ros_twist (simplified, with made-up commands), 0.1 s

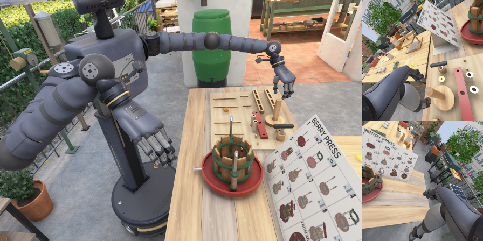R 538 -289 386, 0 0 -100, 100 0 0, 96, tips 15 -12 123, 21 106 124, 4 106 125, -13 107 122, -28 104 102. L 672 461 188, 0 0 -100, -87 50 0, 42, tips 14 -19 124, 24 -75 125, 6 -75 126, -10 -40 66, -21 -39 60. Base. Camera 842 -534 745, -51 62 -59, 81 58 -10

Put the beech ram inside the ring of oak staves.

right_twist: {linear: {x: 0.000, y: 0.000, z: 0.000}, angular: {x: 0.00, y: 0.00, z: 0.00}}
right_gripper: {position: 0.096}
right_thumb: {thumb_x: 0.000, thumb_y: 0.000, thumb_z: 0.000}
right_index: {index_x: 0.000, index_y: 0.000, index_z: 0.000}
right_middle: {middle_x: 0.000, middle_y: 0.000, middle_z: 0.000}
right_ring: {ring_x: 0.000, ring_y: 0.000, ring_z: 0.000}
right_little: {little_x: 0.000, little_y: 0.000, little_z: 0.000}
left_twist: {linear: {x: 0.002, y: 0.000, z: -0.006}, angular: {x: -0.04, y: 0.02, z: 0.02}}
left_gripper: {position: 0.042}
left_thumb: {thumb_x: 0.000, thumb_y: 0.000, thumb_z: 0.000}
left_index: {index_x: 0.000, index_y: 0.000, index_z: 0.000}
left_middle: {middle_x: 0.000, middle_y: 0.000, middle_z: 0.000}
left_ring: {ring_x: 0.000, ring_y: 0.000, ring_z: 0.000}
left_little: {little_x: 0.000, little_y: 0.000, little_z: 0.000}
cmd_vel: {linear: {x: 0.000, y: 0.000}, angular: {z: 0.00}}
